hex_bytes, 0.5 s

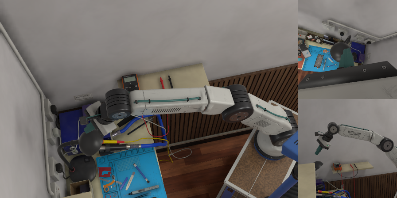R -271 1182 534, -58 81 -2, -55 -38 75, 0. Camera 2505, -4 87 48, 100 4 0

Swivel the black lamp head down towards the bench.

793787A3C800800800FFD
